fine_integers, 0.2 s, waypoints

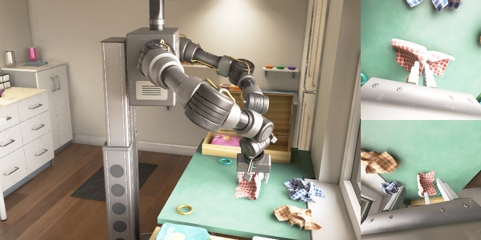R 419 -298 146, 10 49 -87, -99 13 -4, 80. L 452 -92 83, 7 -2 -100, -20 -98 1, 11. Base. Camera 209 -1473 742, -4 95 -31, 100 4 1
41896,-29847,14583,-17811,20160,4325,7952,45210,-9196,8326,31111,-3189,1050,1123,0,0,0

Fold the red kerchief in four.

41918,-29844,14584,-17810,20160,4322,7952,45274,-8907,10808,31119,-3184,1022,796,-19,0,3
